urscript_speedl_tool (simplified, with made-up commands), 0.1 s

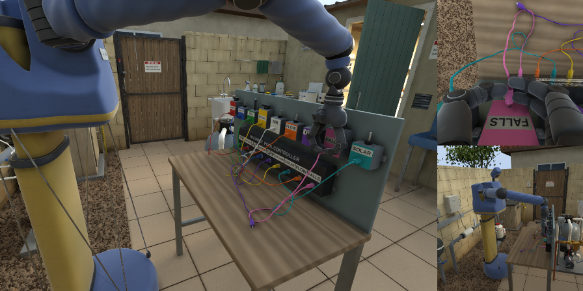R 390 284 753, 0 100 0, -40 0 92, 3, tips 0 -16 159, 15 6 161, -15 14 161. Base. Camera 550, 1 33 94, 100 -2 0

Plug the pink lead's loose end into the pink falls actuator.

speedl(in_tool([-0.025, 0.000, 0.004, 0.00, 0.00, 0.00]), a=5)
rq_move(255)
set_thumb([0.000, 0.000, 0.000])
set_index([0.000, 0.000, 0.000])
set_middle([0.000, 0.000, 0.000])
set_base([0.000, 0.000, 0.00])
